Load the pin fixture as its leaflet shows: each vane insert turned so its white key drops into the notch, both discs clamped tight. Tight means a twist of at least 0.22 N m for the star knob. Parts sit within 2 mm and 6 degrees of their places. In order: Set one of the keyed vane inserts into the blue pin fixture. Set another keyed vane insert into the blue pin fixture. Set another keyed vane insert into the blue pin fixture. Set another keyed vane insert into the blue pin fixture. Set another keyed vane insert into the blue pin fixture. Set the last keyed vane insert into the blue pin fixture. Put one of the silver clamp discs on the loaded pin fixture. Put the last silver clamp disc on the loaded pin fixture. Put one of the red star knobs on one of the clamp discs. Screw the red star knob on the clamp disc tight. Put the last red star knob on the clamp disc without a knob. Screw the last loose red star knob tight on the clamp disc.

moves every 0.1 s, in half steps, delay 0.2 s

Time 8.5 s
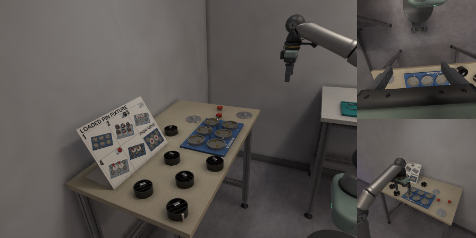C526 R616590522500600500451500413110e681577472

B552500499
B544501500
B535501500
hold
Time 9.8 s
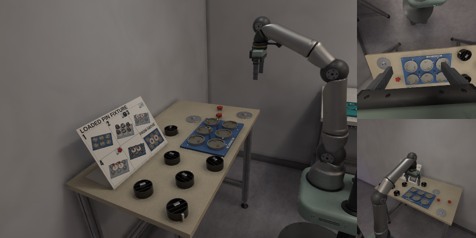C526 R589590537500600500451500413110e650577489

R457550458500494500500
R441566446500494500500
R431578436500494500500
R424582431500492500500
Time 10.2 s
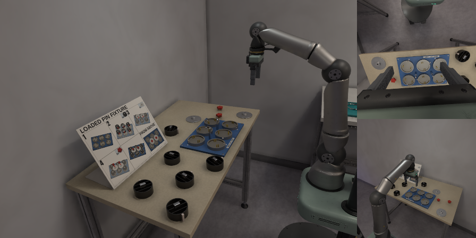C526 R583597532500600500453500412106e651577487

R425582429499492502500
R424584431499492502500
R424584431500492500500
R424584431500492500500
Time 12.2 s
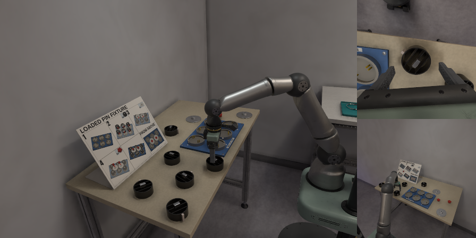C526 R526662478500600500472500404100e614589489

R499540502
R499544502
R500536500
R501526498
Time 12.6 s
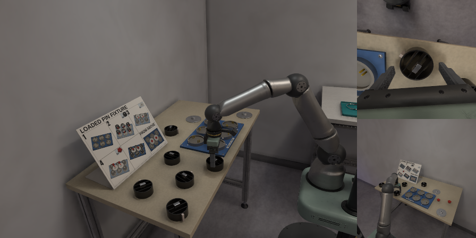C526 R526669478500600500472500404100e613589490

R500518500
R500510500502500501460
R500502500502500501460
R501500498500498500460
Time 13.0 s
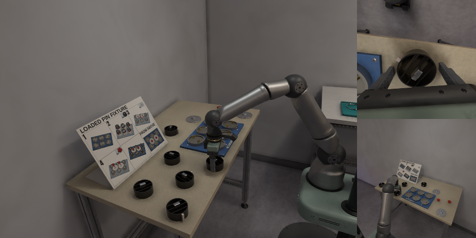C526 R526675478500600500472500404100e612590490

R500500500498500499490
R500498500500500500490
R500492500500500500490
R500480503500498500500
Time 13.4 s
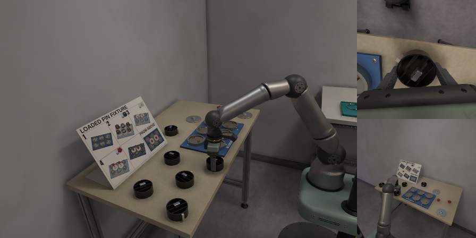C526 R526675478500600500472500404080e611590490

R501452518500492500500
R504424538500484500500
R507408570500470500500
R509410599500456500500
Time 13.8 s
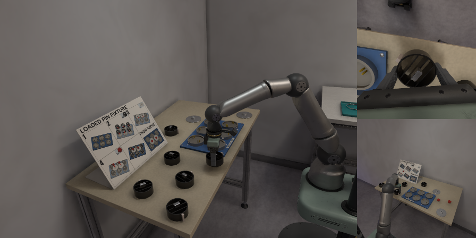C526 R526667481500600500476500403080e613589490

R512432618500446500500
R511462626501442498500
R510484630501442498500
R512496631500442500500
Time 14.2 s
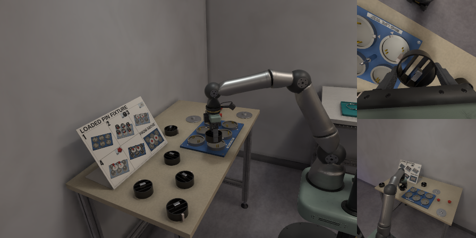C526 R528650504499600500512500401080e618587496

R512500631500440500500e499520562
R512502631502440501490
R512502631502442501490
R512500628501440498490
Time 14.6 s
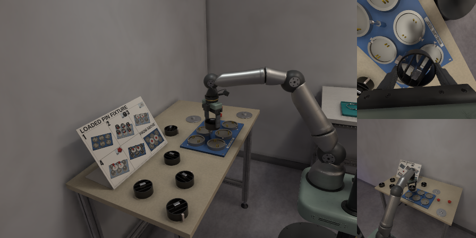C526 R530649533500600499555499416079e618591508

R512500631501440498500
R512500628502442501500
R511500616502448501500
R509502599500454500500
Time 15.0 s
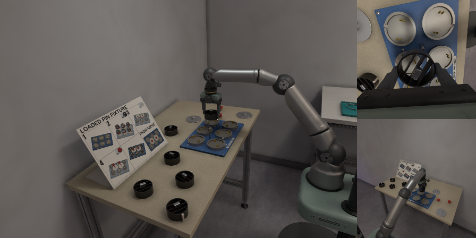C526 R533649562500600500586500449079e615599523

R506506569500468500500
R503512540503482500500
R501526516503492500500
R501544506
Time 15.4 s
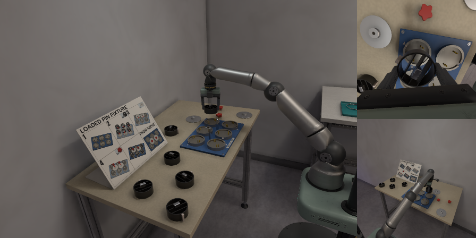C526 R535650581500600499597500477079e609611534

R500554500
R500554497
R500538500
R500520500
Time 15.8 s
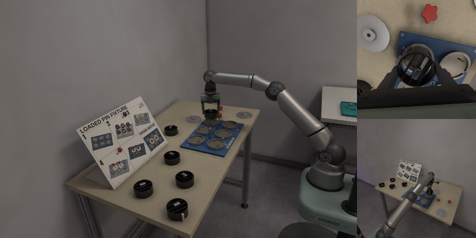C526 R535660582500600500598500479079e611611535

R498510499
hold
R500502500
hold
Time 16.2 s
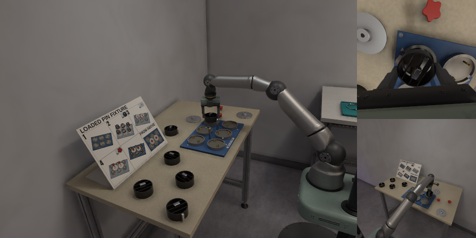C526 R535664583500600500598500479079e612611536

hold
hold
R500496500
R500494500
R501494498500502500500
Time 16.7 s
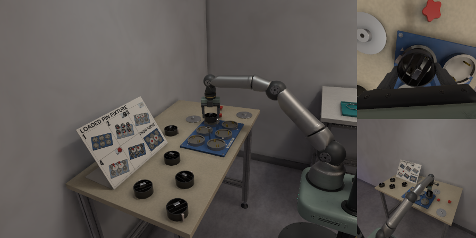C526 R535664583500600500598500479079e612611536

R501494498500504500500
R506496499503512500500
R506498499504520501500
R504500498503516500500
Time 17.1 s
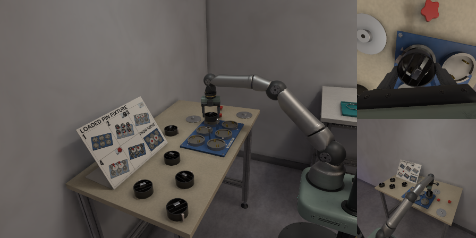C526 R535663582500600501597500476079e612610536

hold
hold
hold
hold
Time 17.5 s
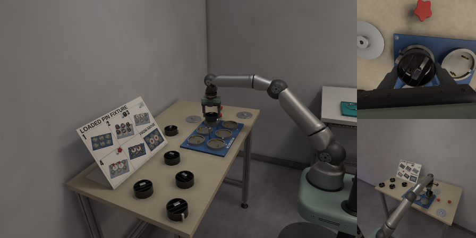C526 R536663582501600502594500467079e613608534

R500502500
hold
R502504501
R502508501
R500510500
R498512499
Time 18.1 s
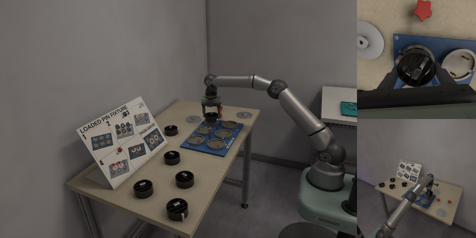C526 R536664582501600502595500467079e613608534

R500512500
R500510500
R500510500
R500512500
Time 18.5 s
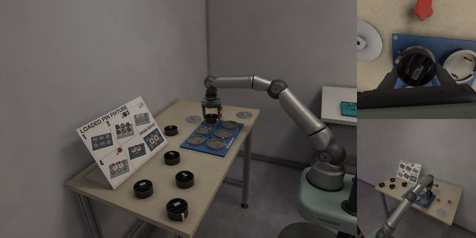C526 R536666582501600502595500467079e613609535

R500510500
hold
hold
R500502500500502500516
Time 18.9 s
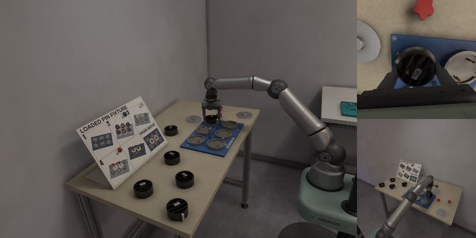C526 R536668582501600502595500467079e613609535

hold
hold
hold
R500496500
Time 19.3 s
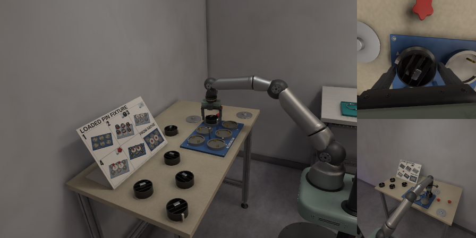C526 R536669582501600503594500467095e613609535

R500486500
R498468499
R498444499
R496436499502498501511
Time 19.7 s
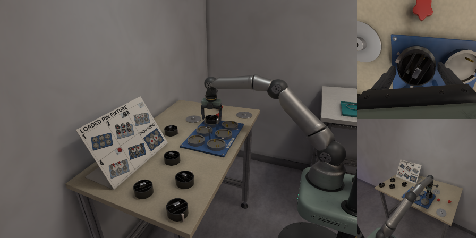C526 R536666582501600503594500467095e613609535

R491448498503494502500
R470468493508486506500
R438486486517476510500
R409496482530464513500
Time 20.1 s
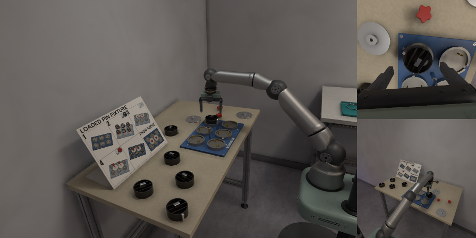C526 R534654582499600505595502470106e612608533

R387498478539454514500
R373498473545448513500
R367498471549448511500
R369494472551450508500
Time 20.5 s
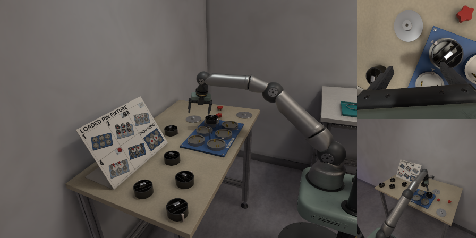C526 R513653577485595526599515502106e605609527

R372492472555454503500
R382496474553460502500
R404504478544468501500
R435516487532480501500
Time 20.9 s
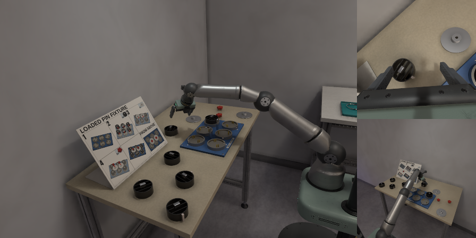C526 R484652571467579551590510543106e592616517

R464534491517490500500
R487538498507496500500
R496528502
R499514502e504502508
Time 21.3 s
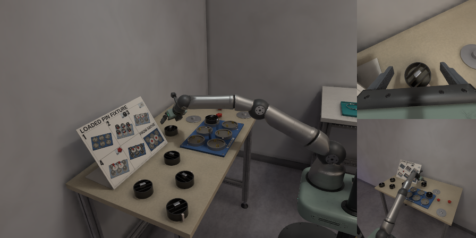C526 R472657568459568561583500556106e584623511

R500506500
hold
R500500500
hold
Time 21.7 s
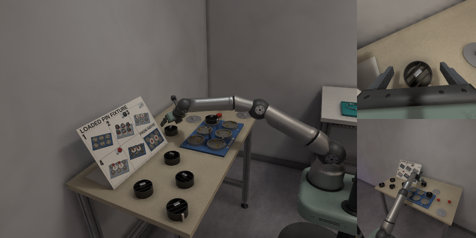C526 R472660568459568561583500556106e584624512

hold
R500502503
R501508506
R501520506
R499532504
R499542502
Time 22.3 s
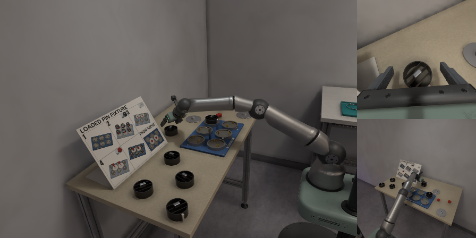C526 R472660568459568561583500556106e584624513

R498544499
R500538500
R500526500
R500514500
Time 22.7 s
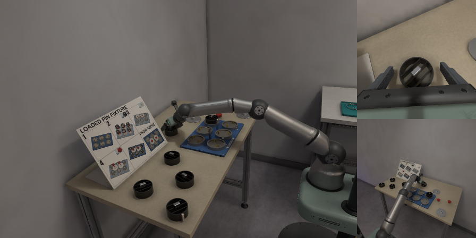C526 R472669569459568561583500556106e584625514

R501506498500500500460
R501502498500500500460
R500500500500500500460
R500500500500500500490
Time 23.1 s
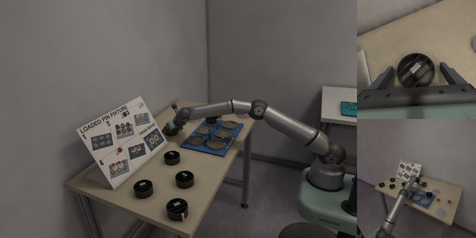C526 R472673569459568561583500556104e584625514

R500496500500500500490
R500490500500500500490
R507474498500504500500
R519444494500510500500
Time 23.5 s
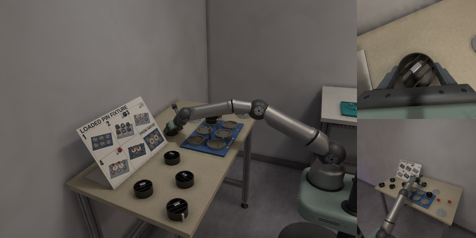C526 R472673569459568561583500556080e584625514

R544418488500524500500
R576404482500544500500
R605408473500560500500
R622426466498570499500
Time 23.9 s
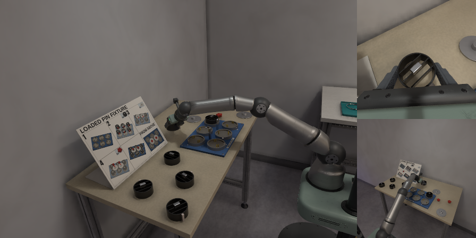C526 R477661568465568565588500548080e586620511

R633452462500576497500
R635478459500578497500
R635492456500578497500e521474486
R635500456500578497500e525476494
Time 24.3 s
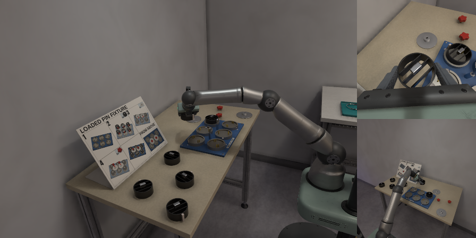C526 R502645561500568573600501500080e592609502

R631508455498576499500
R622516454498572499500
R603532462500560497500
R573552472500544497500
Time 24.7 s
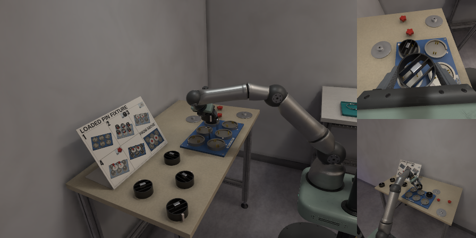C526 R532645551540568562584501445080e598602499

R543562482498528499500
R519562492
R507550498500504500500
R500530500
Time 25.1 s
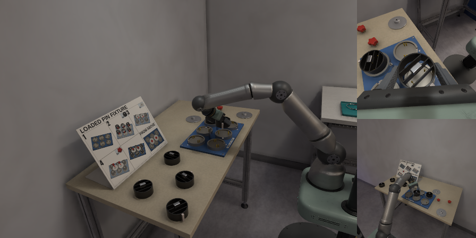C526 R549655545559568545560500420080e601599499

R499514502
R500506500
R500504500
hold
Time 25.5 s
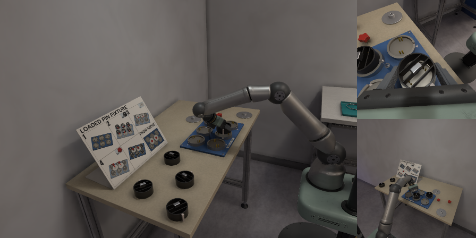C526 R549662544560568543559500419080e600600500

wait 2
R500500500
R498502499
R498506499
R498510499
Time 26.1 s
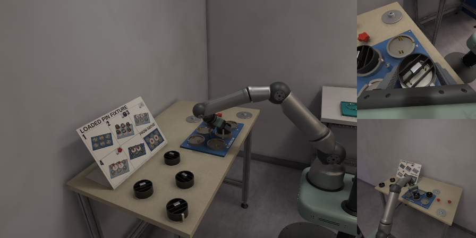C526 R549663544559568543559500419080e600600500

R500510500
R500510500
R500512500
R500512500
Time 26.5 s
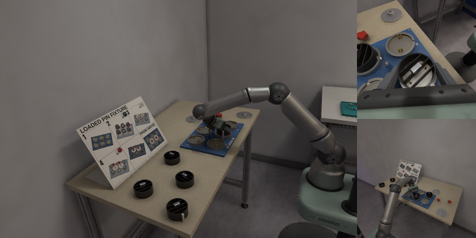C526 R549665544559568544559500419080e599601500

R500512500
R500510500
R500508500
hold
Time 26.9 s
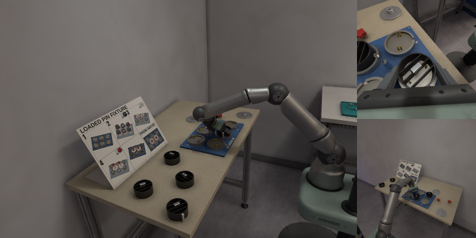C526 R549667544559568543559500419080e599601500

hold
R500500500
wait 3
R498500499500500500515
hold
hold
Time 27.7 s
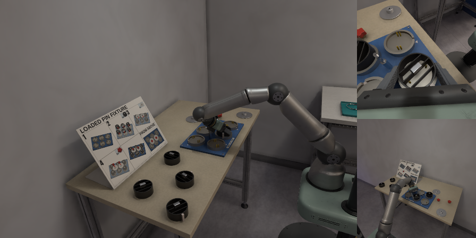C526 R549667544559568543559500419080e599601500

hold
R500498500
R500492500
R500478500
R498452499
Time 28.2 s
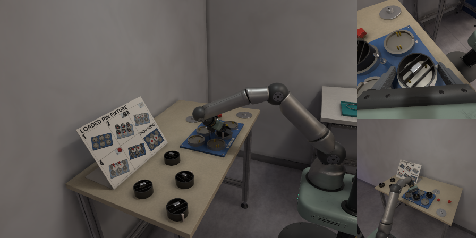C526 R549667544559568543559500419095e599601500

R495428494497496500500
R480428480489488504500
R461444461482478507511
R437472438474464511500
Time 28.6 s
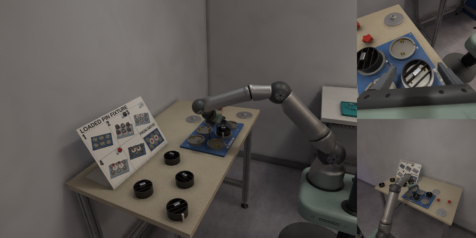C526 R548655543558569543561499421095e601599499

R415492419468452513500
R405502409469444514500
R399506405471438518500
R399506402476436519500
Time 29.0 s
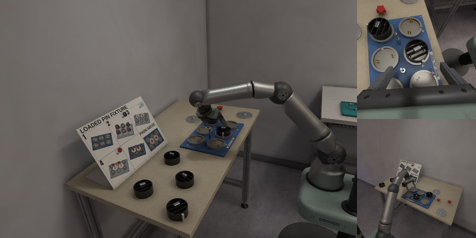C526 R532649528538582542582490444106e600599496

R399504402481434518500
R397504401486432519500
R397502403492432521500
R396502402498432523500
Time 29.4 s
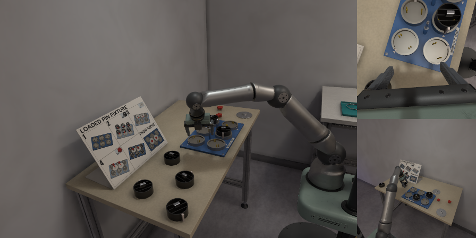C526 R510650506506592538600497492106e597601491

R397500401502432524500
R396500402509432524500
R396498402515434526500
R397496401521436528500
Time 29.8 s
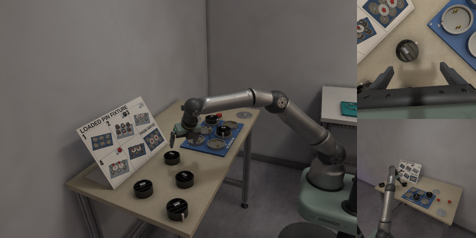C526 R487650484472591532589513543106e592605486

R399496402526438529500
R399496402530442530500
R402500404533446530500
R413512413534454528500
